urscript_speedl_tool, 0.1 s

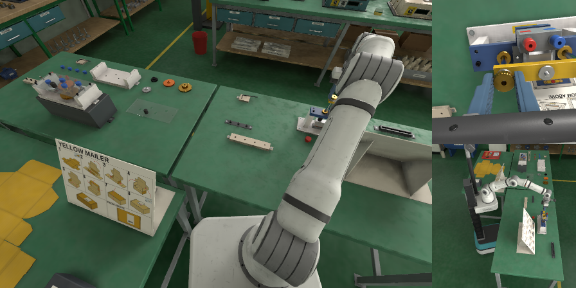R 526 548 670, 0 100 0, 94 0 -34, 26. Base. Head -2 53. Camera 764, 0 80 60, 100 0 0

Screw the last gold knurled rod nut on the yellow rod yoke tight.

speedl(in_tool([0.003, -0.001, 0.003, -0.06, 0.03, -0.49]), a=5)
rq_move(161)
set_base([0.000, 0.000, 0.00])
set_head([0.00, 0.00])
